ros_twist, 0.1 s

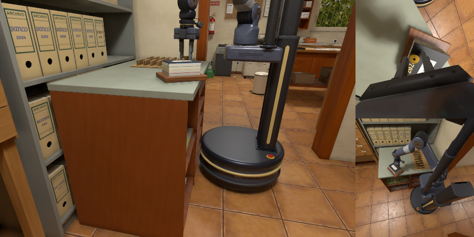R 323 435 879, 0 0 -100, -97 26 0, 35. Base. Camera 74 1410 968, 26 -89 -38, -96 -29 1

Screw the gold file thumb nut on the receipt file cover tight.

twist: {linear: {x: 0.000, y: -0.006, z: 0.004}, angular: {x: 0.00, y: 0.00, z: 2.13}}
gripper: {position: 0.035}
cmd_vel: {linear: {x: 0.000, y: 0.000}, angular: {z: 0.00}}
